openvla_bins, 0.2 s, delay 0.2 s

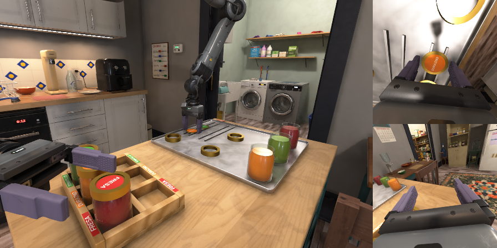R -138 80 266, 98 16 -14, -18 29 -94, 94. L 28 25 943, -1 95 30, -80 -19 57, 73. Base. Camera 330, 1 -95 -30

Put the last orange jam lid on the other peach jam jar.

128 128 128 128 128 128 254 128 127 128 128 128 128 149 128 128 128
